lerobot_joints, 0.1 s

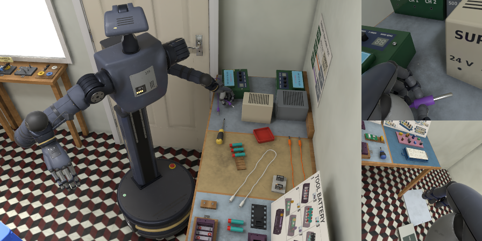R joints -16 70 57 120 81 -98 13, 379 -474 384, 0 0 -100, 100 0 0, 96, tips 15 -12 123, 21 106 124, 4 106 125, -13 107 122, -28 104 102. L joints -56 1 38 130 2 -51 87, 160 495 28, 41 -2 -91, 5 -100 5, 2, tips 17 -34 106, 19 -58 108, 7 -44 65, -10 -42 58, -22 -41 52. Torso joints 761. Base. Camera 1248 -531 1311, -62 39 -68, 59 81 -7
{"right_j1.pos": -15.8, "right_j2.pos": 70.2, "right_j3.pos": 56.5, "right_j4.pos": 120.3, "right_j5.pos": 80.8, "right_j6.pos": -97.7, "right_j7.pos": 13.4, "right_grip.pos": 100, "right_thumb_x.pos": 14.9, "right_thumb_y.pos": -12.0, "right_thumb_z.pos": 123.1, "right_index_x.pos": 21.1, "right_index_y.pos": 105.7, "right_index_z.pos": 124.2, "right_middle_x.pos": 3.9, "right_middle_y.pos": 106.3, "right_middle_z.pos": 125.3, "right_ring_x.pos": -12.5, "right_ring_y.pos": 106.7, "right_ring_z.pos": 121.6, "right_little_x.pos": -28.2, "right_little_y.pos": 104.4, "right_little_z.pos": 102.2, "left_j1.pos": -55.9, "left_j2.pos": 1.1, "left_j3.pos": 37.9, "left_j4.pos": 130.0, "left_j5.pos": 2.2, "left_j6.pos": -50.9, "left_j7.pos": 86.5, "left_grip.pos": 2, "left_thumb_x.pos": 17.4, "left_thumb_y.pos": -33.7, "left_thumb_z.pos": 106.4, "left_index_x.pos": 19.0, "left_index_y.pos": -57.7, "left_index_z.pos": 107.7, "left_middle_x.pos": 6.7, "left_middle_y.pos": -44.4, "left_middle_z.pos": 65.0, "left_ring_x.pos": -10.4, "left_ring_y.pos": -41.8, "left_ring_z.pos": 57.6, "left_little_x.pos": -21.7, "left_little_y.pos": -41.2, "left_little_z.pos": 52.4, "t1.pos": 760.9, "forward.pos": 0.0, "left.pos": 0.0, "turn_left.pos": 0.0}

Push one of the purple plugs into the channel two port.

{"right_j1.pos": -15.8, "right_j2.pos": 70.2, "right_j3.pos": 56.4, "right_j4.pos": 120.2, "right_j5.pos": 80.7, "right_j6.pos": -97.6, "right_j7.pos": 13.4, "right_grip.pos": 100, "right_thumb_x.pos": 14.9, "right_thumb_y.pos": -12.0, "right_thumb_z.pos": 123.1, "right_index_x.pos": 21.1, "right_index_y.pos": 105.6, "right_index_z.pos": 124.3, "right_middle_x.pos": 3.9, "right_middle_y.pos": 106.3, "right_middle_z.pos": 125.3, "right_ring_x.pos": -12.6, "right_ring_y.pos": 106.7, "right_ring_z.pos": 121.6, "right_little_x.pos": -28.2, "right_little_y.pos": 104.3, "right_little_z.pos": 102.2, "left_j1.pos": -53.3, "left_j2.pos": -0.1, "left_j3.pos": 40.0, "left_j4.pos": 133.6, "left_j5.pos": 1.5, "left_j6.pos": -58.8, "left_j7.pos": 88.6, "left_grip.pos": 0, "left_thumb_x.pos": 18.5, "left_thumb_y.pos": -40.2, "left_thumb_z.pos": 103.3, "left_index_x.pos": 20.1, "left_index_y.pos": -51.2, "left_index_z.pos": 104.6, "left_middle_x.pos": 6.6, "left_middle_y.pos": -44.4, "left_middle_z.pos": 64.0, "left_ring_x.pos": -10.4, "left_ring_y.pos": -42.8, "left_ring_z.pos": 56.6, "left_little_x.pos": -21.3, "left_little_y.pos": -41.2, "left_little_z.pos": 52.3, "t1.pos": 761.0, "forward.pos": 0.0, "left.pos": 0.0, "turn_left.pos": 0.0}
